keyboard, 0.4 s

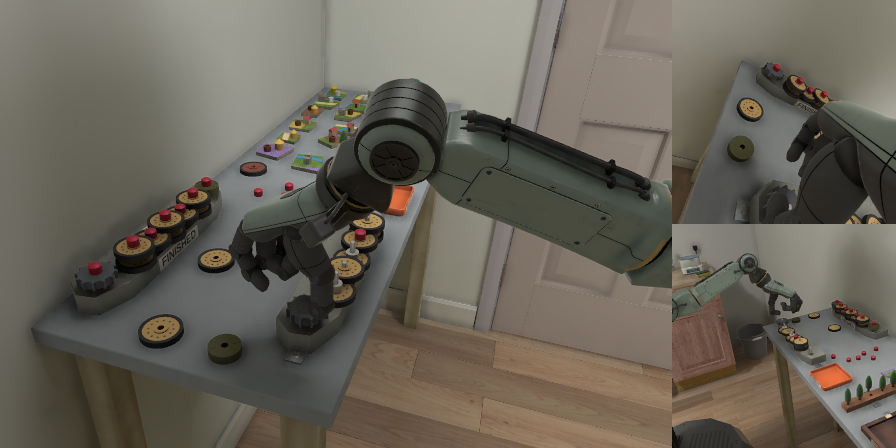R -48 396 499, 0 100 0, -79 0 62, 26, tips 22 25 129, 22 87 131, 8 52 90, -13 48 80. Base. Camera 1198, 2 51 86, 100 -3 0

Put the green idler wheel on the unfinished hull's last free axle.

> a58 f21 s17 q1
